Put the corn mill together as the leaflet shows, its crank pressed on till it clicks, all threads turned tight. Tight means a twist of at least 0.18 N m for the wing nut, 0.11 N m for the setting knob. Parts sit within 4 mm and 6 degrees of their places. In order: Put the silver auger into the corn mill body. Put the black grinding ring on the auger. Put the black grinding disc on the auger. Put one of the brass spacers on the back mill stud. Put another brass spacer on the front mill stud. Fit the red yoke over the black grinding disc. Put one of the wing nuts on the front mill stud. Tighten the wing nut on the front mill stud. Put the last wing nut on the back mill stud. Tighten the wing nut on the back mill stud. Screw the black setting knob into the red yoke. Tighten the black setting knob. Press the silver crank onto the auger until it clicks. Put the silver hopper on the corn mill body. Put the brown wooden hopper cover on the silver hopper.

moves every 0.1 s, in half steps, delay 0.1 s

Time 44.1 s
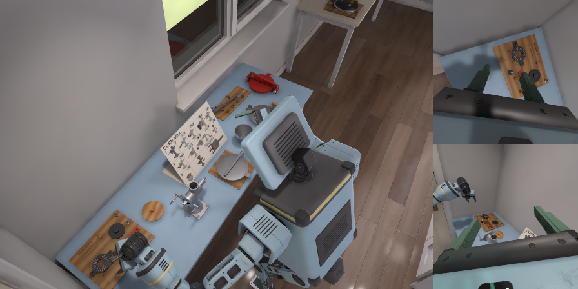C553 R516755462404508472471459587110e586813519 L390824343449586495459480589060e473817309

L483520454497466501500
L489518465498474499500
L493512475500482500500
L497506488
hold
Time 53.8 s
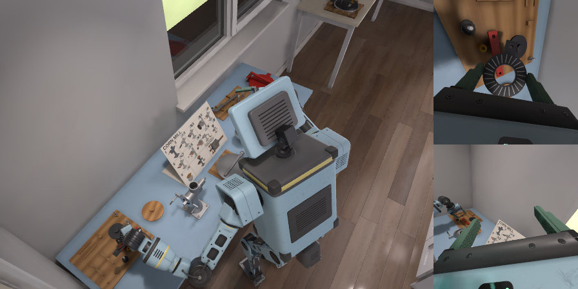C553 R515755500401508491489459591110e595813544 L385863389461582542455443569085e474843341

L570480519531522504500
L573478518533522505500
L575476519532522507500e560544513
L575472517532522507500e556542517
L575470517532522507500
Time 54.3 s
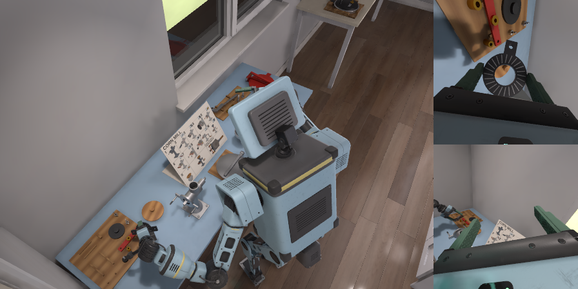C553 R515755500401508491489459591110e595813544 L405857393467564569473423558085e490854342

L578470516533522505500
L579466514533520505500
L579462514532520507500
L581460515532522507500
L581458513533522505500e542526529
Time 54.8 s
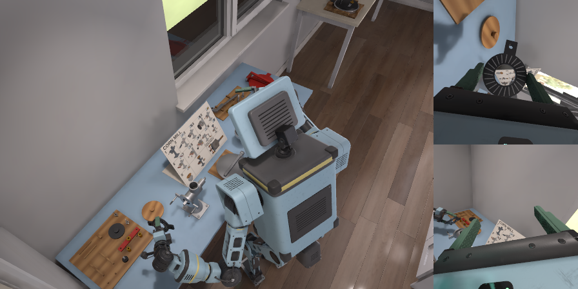C553 R515755500401508491489459591110e595813544 L426848396479540589487408538085e505863346

L580454512534520506500
L581450513534520506500
L579450514533520505500
L573450512531518504500
L559458510526516505500
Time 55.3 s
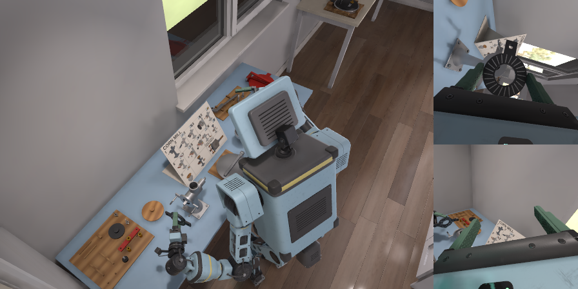C553 R515755501401508491489459591110e595813544 L446838398493515599497401514085e516868353

L541468507518512503500
L522482505511506500500
hold
hold
hold
